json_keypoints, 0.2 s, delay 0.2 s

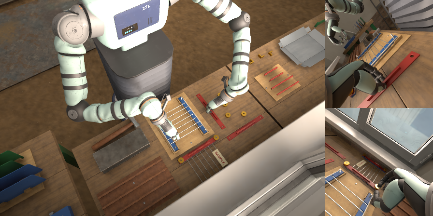R 480 -68 129, 0 25 -97, 100 2 0, 4, tips 15 27 90, 15 52 92, 6 36 62. L 444 183 12, 0 -1 -100, 0 100 -1, 1, tips 13 -32 104, 20 -45 105, 5 -45 105. Base. Camera 709 -263 1001, -37 22 -90, 52 85 0
{"right": {"points": [480.6, -96.9, 245.1, 468.3, -67.7, 128.8, 492.3, -67.3, 128.8], "thumb": [14.5, 27.4, 90.4], "index": [14.8, 51.8, 92.0], "middle": [5.6, 36.4, 61.8]}, "left": {"points": [444.1, 183.7, 132.1, 444.1, 193.3, 12.0, 444.2, 172.3, 12.2], "thumb": [13.0, -31.6, 104.1], "index": [19.9, -45.0, 105.2], "middle": [5.2, -45.3, 104.8]}, "base": [0.0, 0.0, 0.000]}

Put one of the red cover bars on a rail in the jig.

{"right": {"points": [480.6, -97.0, 245.2, 468.2, -67.7, 128.9, 492.2, -67.4, 128.9], "thumb": [14.7, 27.0, 90.4], "index": [14.7, 51.7, 91.9], "middle": [5.6, 36.4, 62.0]}, "left": {"points": [444.1, 183.1, 165.4, 444.2, 192.2, 45.3, 444.3, 172.2, 45.5], "thumb": [15.0, -51.4, 95.6], "index": [17.8, -35.5, 101.4], "middle": [4.6, -37.8, 100.6]}}
